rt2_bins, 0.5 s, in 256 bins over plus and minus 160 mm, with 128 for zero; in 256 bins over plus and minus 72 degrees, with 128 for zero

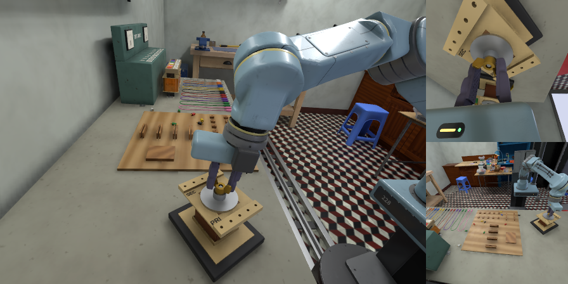R 739 104 130, 13 2 -99, -99 3 -13, 26. Base. Camera 810 376 377, -11 -85 -51, -99 7 9

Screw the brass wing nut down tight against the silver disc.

0 131 134 129 136 132 65 163 128 128 128
